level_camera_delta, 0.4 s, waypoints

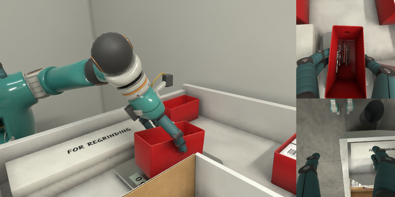R -387 70 409, 0 100 0, 79 0 62, 126, tips 0 -75 146, 12 74 147, -12 74 147. L 35 242 428, 42 87 25, 51 -1 -86, 70, tips 0 46 145, 12 -41 146, -12 -40 146. Camera 334, -2 32 95, 100 5 0

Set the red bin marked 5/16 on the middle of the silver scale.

R500500500 L501511501508500493485t500483498i500513498m500514498
